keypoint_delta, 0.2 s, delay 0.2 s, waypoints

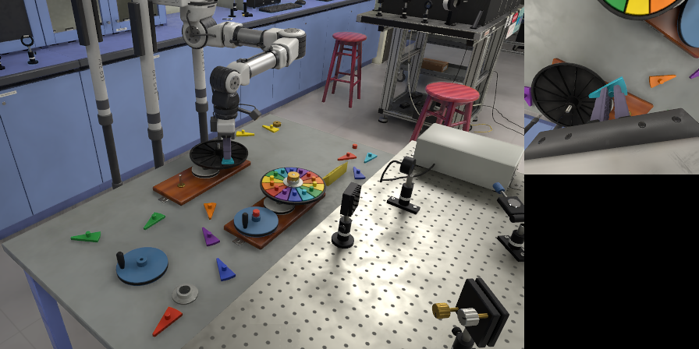R -90 579 1070, 0 100 0, 5 0 -100, 10. Base. Camera 693, 1 52 85, 100 -2 0

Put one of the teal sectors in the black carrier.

R493519544490500495505501507 B500500500
